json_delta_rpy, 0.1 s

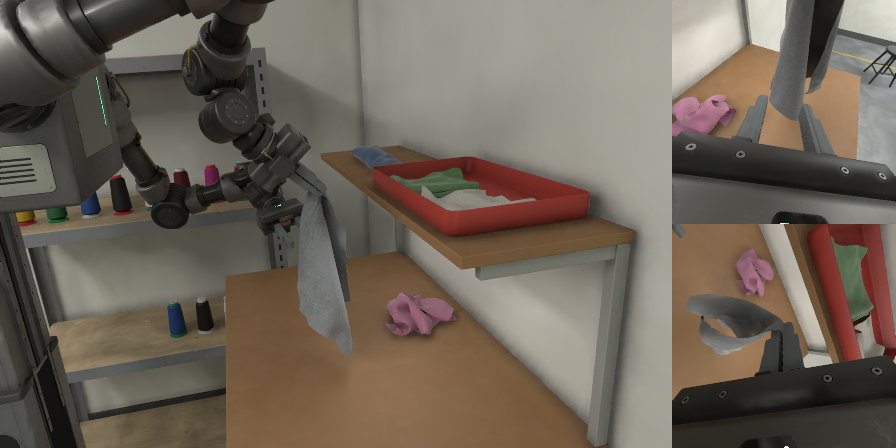R 512 -100 393, 71 17 -68, 70 -19 68, 2. L 494 88 236, 31 -88 -37, -95 -28 -13, 39. Base. Camera 358 -959 592, 20 93 -30, 97 -23 -7

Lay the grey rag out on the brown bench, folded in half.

{"right": {"grip": 0.00}, "left": {"position": {"x": -0.5, "y": -6.2, "z": -9.6}, "rotation": {"roll": -1.3, "pitch": 0.2, "yaw": -0.6}}}
